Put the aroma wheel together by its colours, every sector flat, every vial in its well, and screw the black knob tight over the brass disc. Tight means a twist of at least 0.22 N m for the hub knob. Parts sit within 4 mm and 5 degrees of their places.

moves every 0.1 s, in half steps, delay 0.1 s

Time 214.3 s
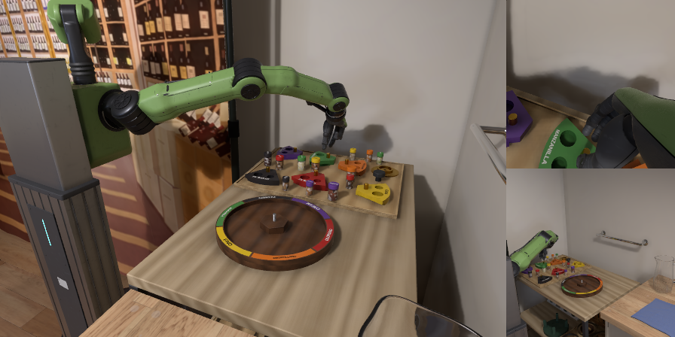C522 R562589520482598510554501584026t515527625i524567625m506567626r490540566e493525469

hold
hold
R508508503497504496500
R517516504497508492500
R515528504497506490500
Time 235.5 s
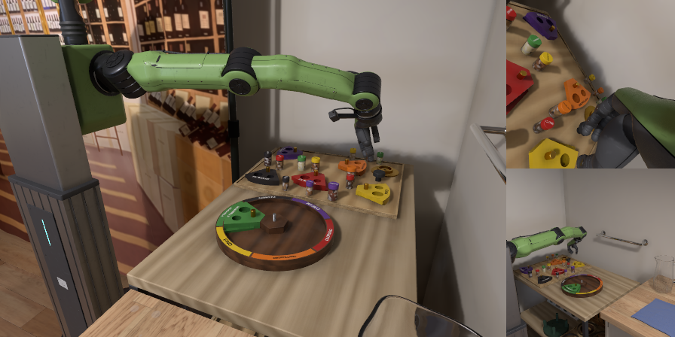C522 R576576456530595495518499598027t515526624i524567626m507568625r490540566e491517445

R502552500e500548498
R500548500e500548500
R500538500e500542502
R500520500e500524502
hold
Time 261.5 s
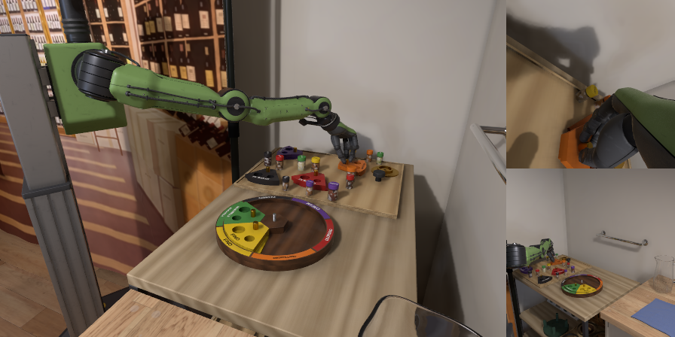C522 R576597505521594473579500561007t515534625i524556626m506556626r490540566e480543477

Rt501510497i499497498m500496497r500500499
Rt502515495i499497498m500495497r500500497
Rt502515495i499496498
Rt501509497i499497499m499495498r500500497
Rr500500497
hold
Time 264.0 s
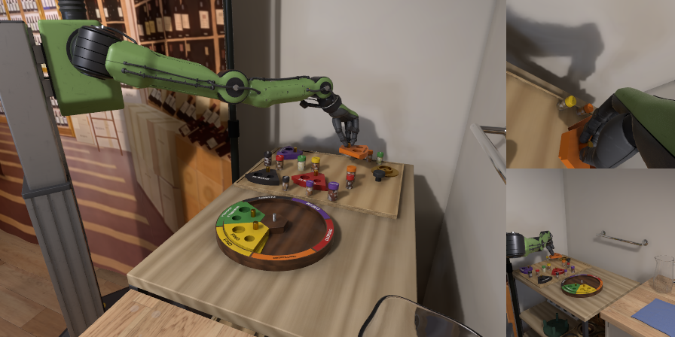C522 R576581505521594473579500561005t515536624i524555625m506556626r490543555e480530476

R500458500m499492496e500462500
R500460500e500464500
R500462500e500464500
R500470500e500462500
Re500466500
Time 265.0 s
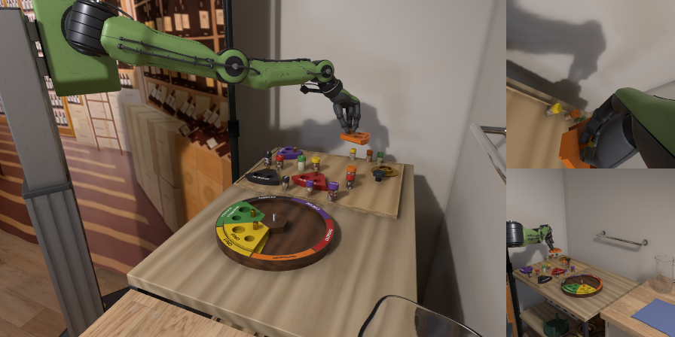C522 R576570505521594473579500561004t515536624i524555625m505556625r490543555e480516477

R500492500e500488500
R500478500e500474500
R500460500e500464500
R498448500e498464498
R498446498e498462498
R500450498e500458498
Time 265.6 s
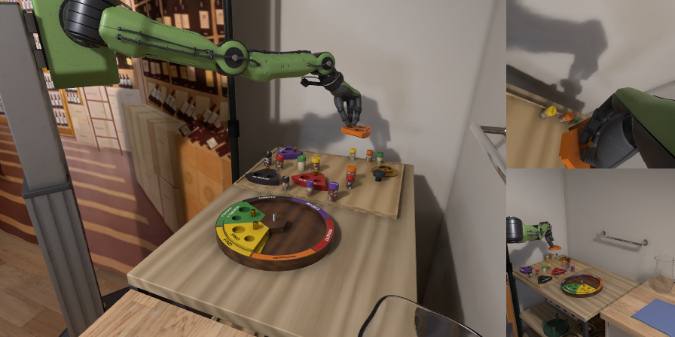C522 R576563505521594473579500561004t515536624i524555625m505556625r490543555e480510477

R500458500e500458500
R500460500e500460500
R500458500e500460500
R500458500e500460500
R498464500e500460500
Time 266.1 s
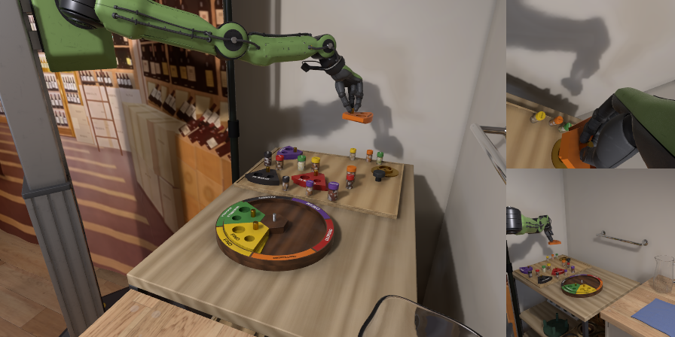C522 R576552505521594473579500561004t515536624i524555625m505556625r490543555e480499476

R498478500e500462500
Re500480500
hold
hold
hold
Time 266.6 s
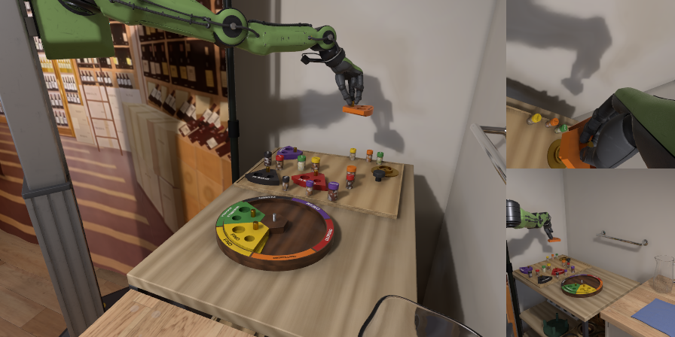C522 R576547505521594473579500561004t515536624i524555625m505556625r490543555e480493477

R499500496500502500500
R497508478502508500500
R494520452502514500500
R486534425502522500500
R478540408504526497500
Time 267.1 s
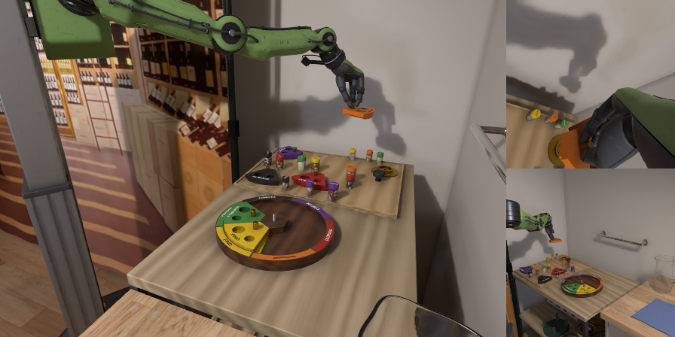C522 R576549501520594473582500557004t515536624i524555625m505556625r490543555e479499474

R466540400501528496500
R456538401501528496500
R451534402501526496500
R447532402499526496500t499511497
R443528405500526498500
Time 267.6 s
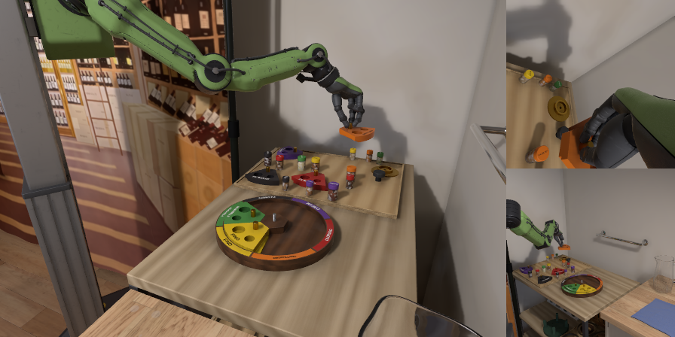C522 R567559476515594471593496536004t515536624i524555625m505556625r490543555e469521455

R441528407500528500500
R439528407500528500500
R435526408498528498500
R433526410498528498500
R431524410498530500500
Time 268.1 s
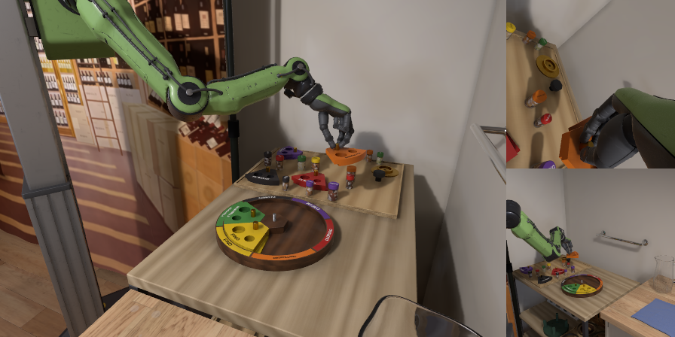C522 R551567452510594468599494513004t514536624i524555625m505556625r490543555e456532434

R432524412498530498500
R432524412498528498500
R430524413496528497500
R430524413496526497500
R430524415496524497500
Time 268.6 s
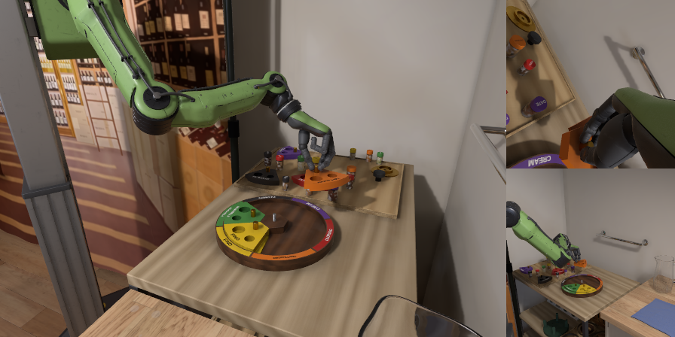C522 R533573429503594465599492488004t514536624i524555625m505556625r490543555e443531412

R430526415494522497500
R432526414492518497500
R435528418492512497500t500512496i500497499m500491495
R444534429494506501500
R456538443494502503500
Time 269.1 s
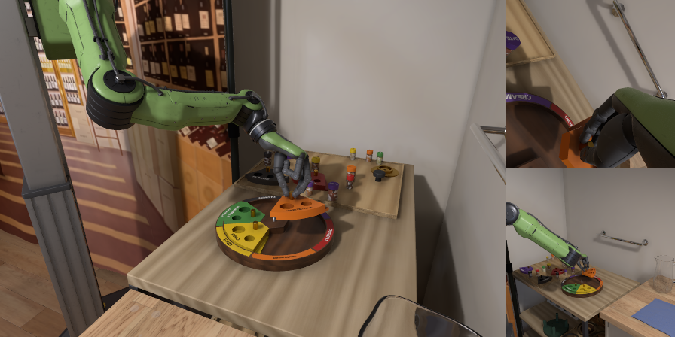C522 R516580407500591460595488472004t514536624i524555625m505556625r490543555e432521392

R473538465499500504500
R488534483501500504500
R496522497501500504500t499507498i499499500m500493497
hold
hold
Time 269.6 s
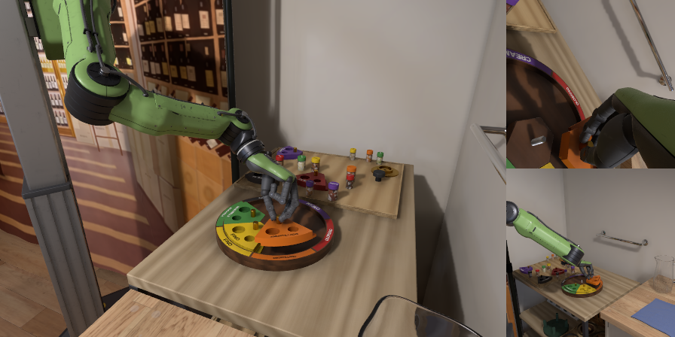C522 R509589398496591459595491471004t514536624i524555625m506556625r490543555e428519389

hold
R500500500500504500500
R502502500502506500500
R502504500
R500508500
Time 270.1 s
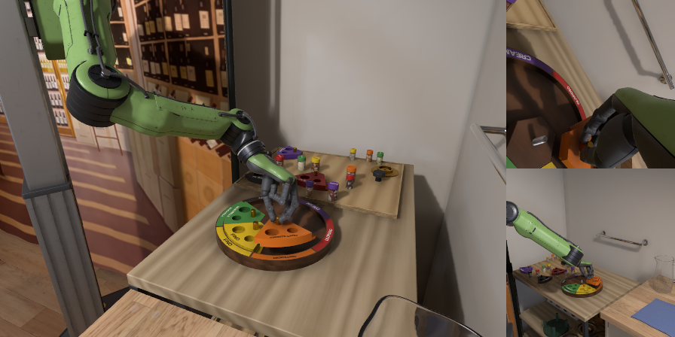C522 R509589399495591459595491469005t514536624i524555625m506556626r490543555e428520390

R500512500502500500500
R500514498502500500500
R500514498502500500500
R500514500502500502500
R499508504t500509497m500492496
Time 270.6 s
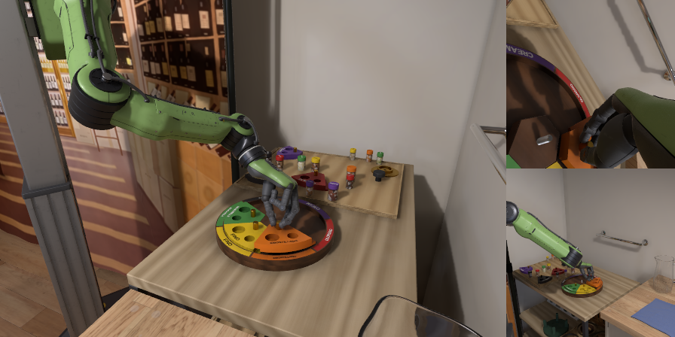C522 R509592398495592461595492469005t514536624i524555625m506556626r490543555e428522391

R497502506t500510496i499497499
R497500506t501511496m499491495
R499500506502500500500t501512496i499496499m499490495
R501500504
R500502502
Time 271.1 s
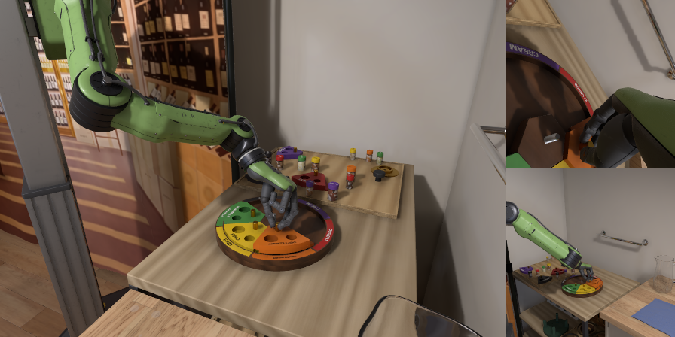C522 R509594399494592462595493469004t515536624i524555625m506556625r490543555e427523392

R500504500
R500506500
R498508500502500500500
R498510498
R498508498502500498500
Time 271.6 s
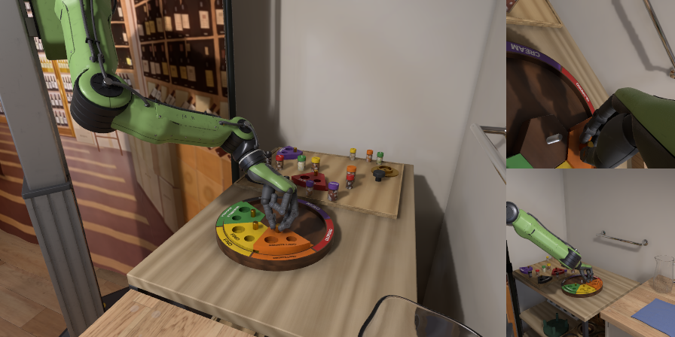C522 R509595399494593463595494468004t515536624i524554626m506556625r490543555e427524392

hold
hold
R500500502500500500500
Rt500509497i500498499m500493496
Rt500503499i500499500m500498499
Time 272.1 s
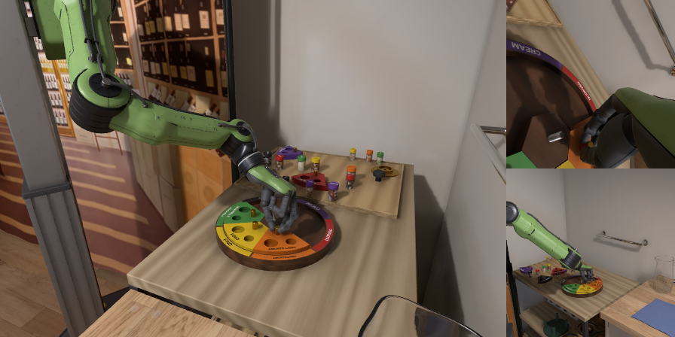C522 R509596399495593464595493468004t514536624i524554626m506556625r490543555e427524392

R500498500t500499500i500501500m500501500
R500496502t500498500i500502500m500502500
Rt500497500i500504500m500503500
R500494500t500496500i500504500m500503500
R500488500498500498500t501492500i500511500m500509499r500498505
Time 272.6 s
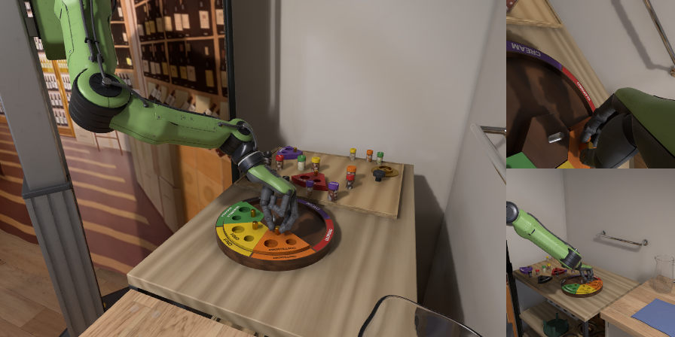C522 R509596399495593464595493468010t514534624i524557626m506560626r490543555e427524392

R500472502497500496500t501494500m500507499r500499505
R503458510495500495500r500499506
R517446536499500492500m500501500r500499505
R533444564505498491500r500499505
R544450585511496490500
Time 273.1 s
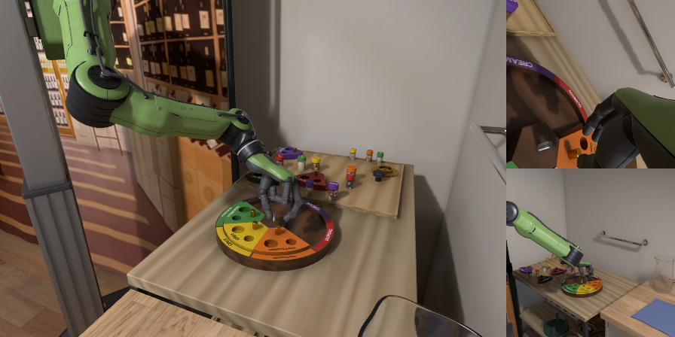C522 R510588402498593463594489469026t515527624i524567626m506567625r490541563e428520390

R547464595515496494500
R547474599518494496500
R549478598518494498500
R549482598518492498500
R547484599516490500500
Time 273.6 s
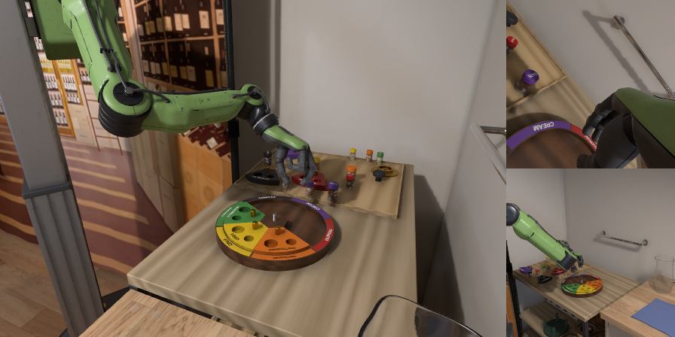C522 R522578426504597475595488471026t515526624i524568626m506567625r490540566e435530403

R546484601516490502500
R546484601516490502500
R544486603514486502500
R544486601513484504500
R542484601511484505500
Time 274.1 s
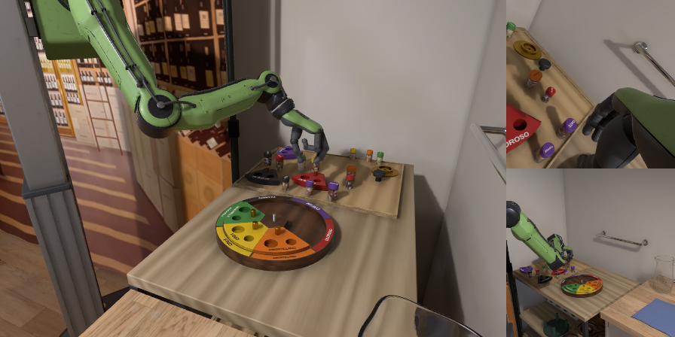C522 R534575452505599489597493479026t515526624i524568626m506567625r490540566e444537424

R540484600511484505500
R534486588508484503500
R528488575506486503500
R520490556504490503500
R513492541504492501500
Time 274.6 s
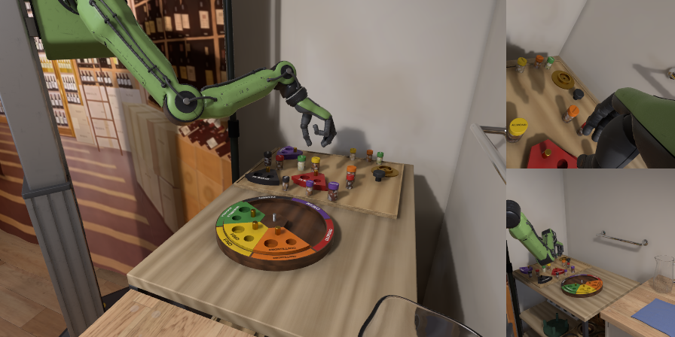C522 R544571476501600497600498492026t515526624i524568626m506567625r490540566e454536445

R507496521
hold
hold
R500500500
hold
R500510500e500510500
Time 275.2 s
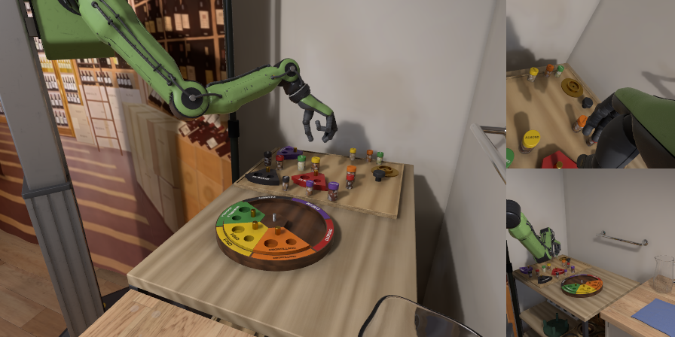C522 R546570481501600499600499495026t515526624i524568626m506567625r490540566e455535449

R500524500e500526500
R500542500e500540500
R500552500e500546502
R500554502e498546502
R498548500e500544500
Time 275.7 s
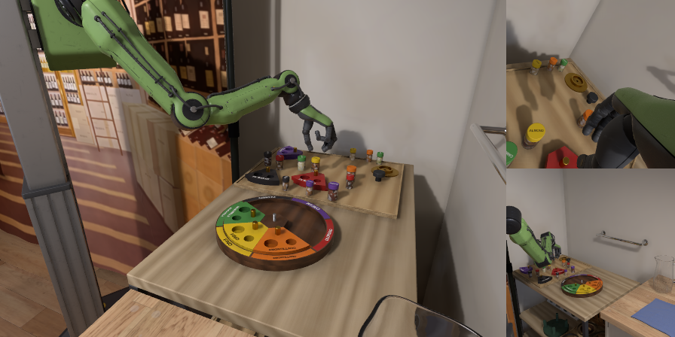C522 R546579481501600499600499495026t515526624i524568626m506567625r490540566e455542449

R498542500e500542500
R500536500e502542500
R500524500e504534501
hold
hold
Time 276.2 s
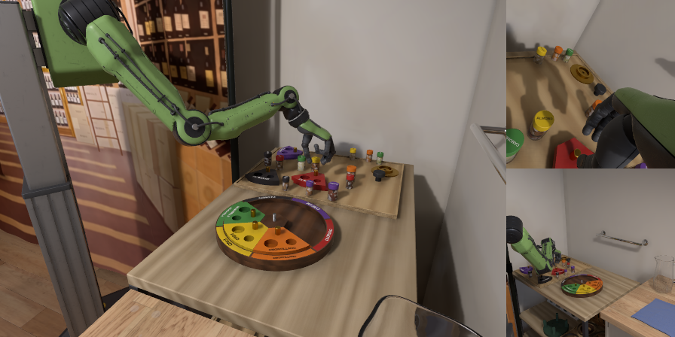C522 R546588481501600499600499495026t515526624i524568626m506567625r490540566e455553449

hold
hold
hold
R500514500
R500526500
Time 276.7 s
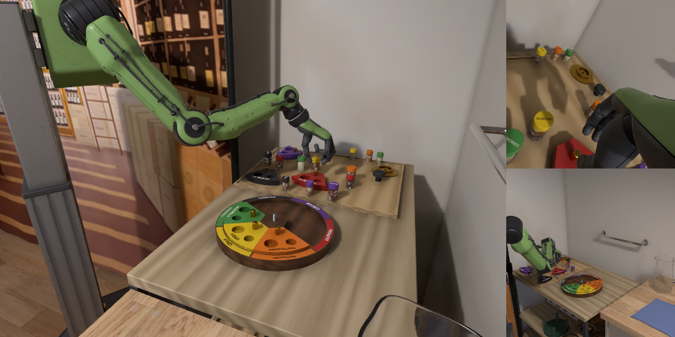C522 R546588481501600499600499495026t515526624i524568626m506567625r490540566e456553449

R498536500500500502500
R500538500
R500534500502500500500
R500524500
R498512500500498500500
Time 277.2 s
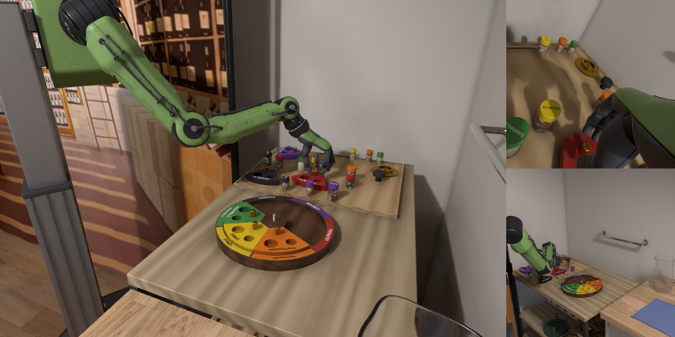C522 R546597481500600500600500496026t515526624i524568626m506567625r490540566e454554450

hold
R500500500500500500500
R500500500
hold
Rt500503500i500495499m500497500
Rt500504501i500494500m500496501
Rt500504500m500496500
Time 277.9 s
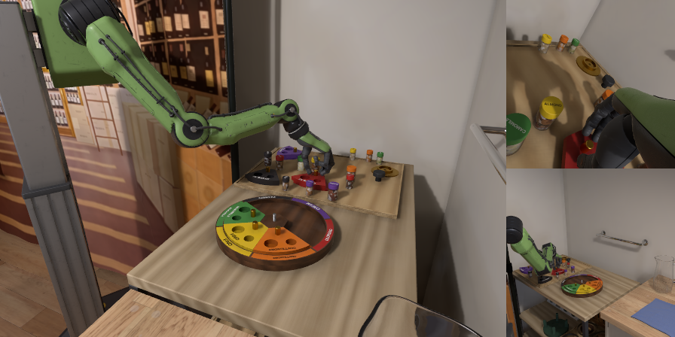C522 R545598481500600500600500496023t515528624i524565625m506566625r490540566e454554450

Rt500504500i500495500m500495500
Rt500505500i500494500m500494500
Ri500494500m500495500
Rt500504500i500494500m500495500
Rt500505500i500494500m500495500
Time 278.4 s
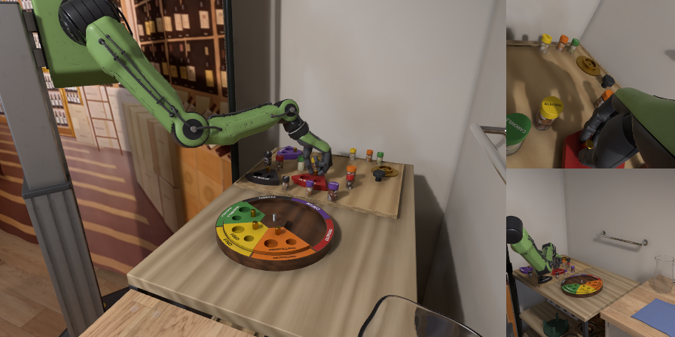C522 R545598481500600500600500496008t515534625i524557626m506558625r490540566e454554450

Rt500501500i499499500m500495500
Rt500505499i499497499m500498499
Rt501510496i498496497m500497497r500500498
Rt501513496i499494498m500496497r500500497
Rt501512496i499494498r500500497
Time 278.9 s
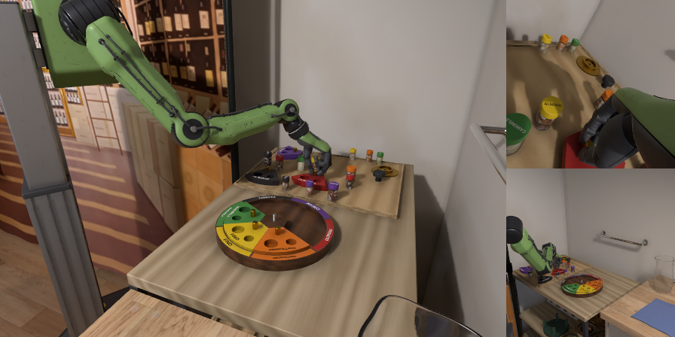C522 R545598481500600500600500496005t515536624i524554625m506556625r490540565e454554450

Rr500500497
Rm499494497r500500497
Rr500500497
Rr500501497
Rt501512496r500501497
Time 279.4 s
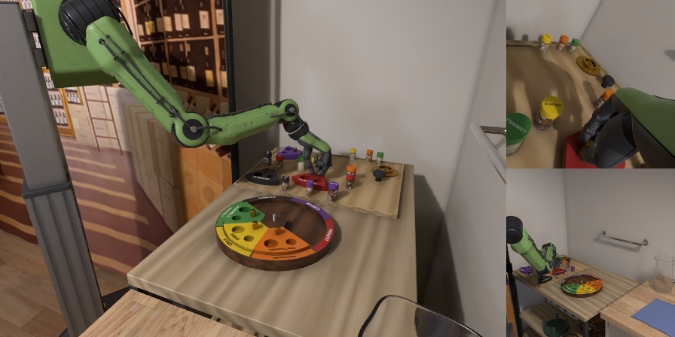C522 R545598481500600500600500496004t515536624i524553626m506556625r490541560e454554450

hold
Rr500501498
R500494500
R500474500498500500500
R497450494498502498500
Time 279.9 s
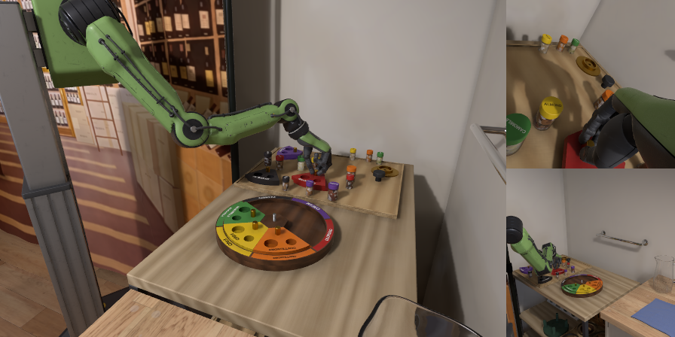C522 R545597481500600500600500496003t515536624i524553626m506556625r490542556e454554450

R487432478496504497500
R472430455494508497500
R458444431491514493500
R448468416492516489500
R443492409494514485500
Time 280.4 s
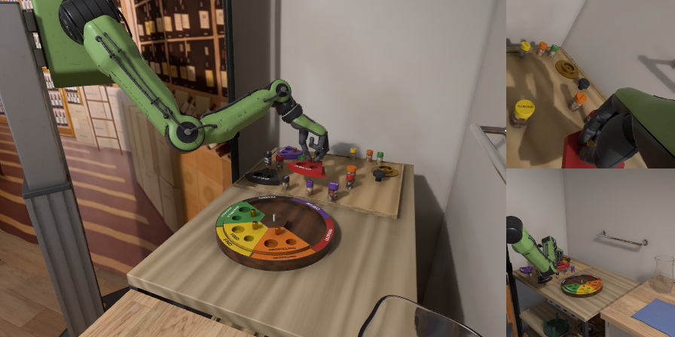C522 R539582470504600495599495489003t515536624i524553626m506556625r490542556e452554441

R445502408497510478500
R448510410496498472500
R450512412498486470500
R456510425497474476500i498494497r500501500
R468508440496468482500
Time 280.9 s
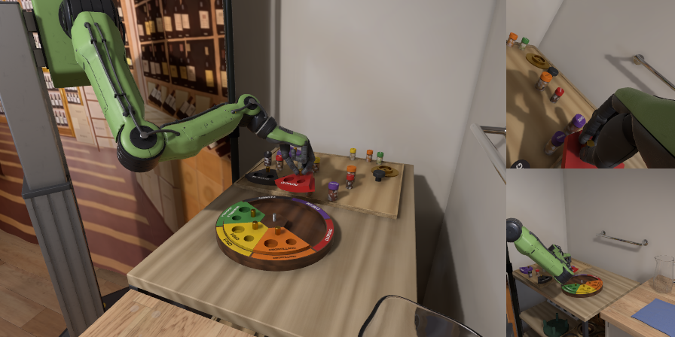C522 R527583447526596493596473490003t515537624i524553626m506556625r490542556e436551407

R478508457494462489500
R485506466493460495500
R488504471492460499500
R490502473492460503500
R495502474491462507500
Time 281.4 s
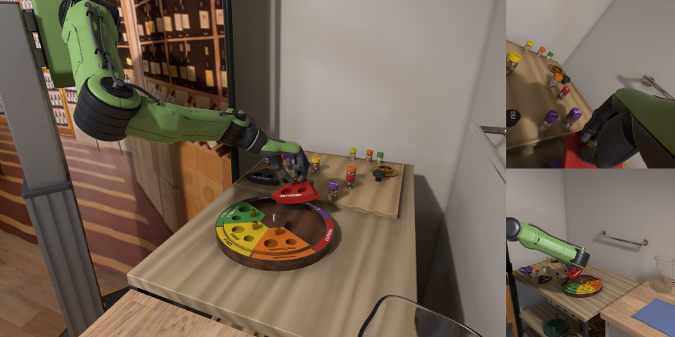C522 R523584437534594498591467524003t515537624i524553625m506556625r490543556e434525383

R497502478491462507500
R500502482491462509500
R502500482489462512500
R504498481489462512500
R504496481489462512500
